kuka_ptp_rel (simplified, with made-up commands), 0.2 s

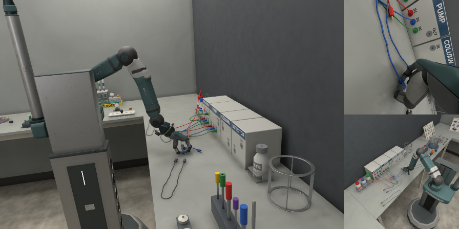R joints 108 56 111 -31 -38, -116 -523 -1, -41 -9 -91, 20 -98 0, 1, tips 18 34 106, 19 58 107, 7 43 69. Torso joints 690. Base. Camera -1246 -329 588, 95 -12 -30, -15 -99 -8

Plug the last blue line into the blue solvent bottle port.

PTP_REL {A1 0.00, A2 -0.92, A3 0.52, A4 0.40, A5 0.00}
GRIP(0.0)
SET_middle({middle_x 0.0, middle_y 0.0, middle_z -2.0})
